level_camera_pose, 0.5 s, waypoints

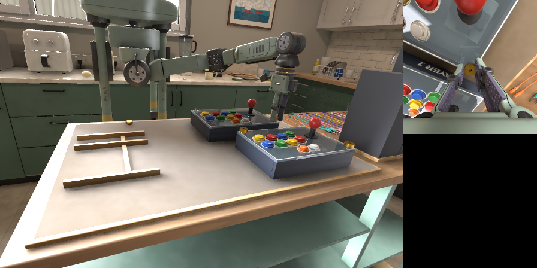R 288 218 764, -1 100 0, 65 0 76, 23. Base. Camera 305, 3 38 93, 100 -8 0
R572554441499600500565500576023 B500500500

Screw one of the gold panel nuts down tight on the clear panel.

R572554441499600500514500599038
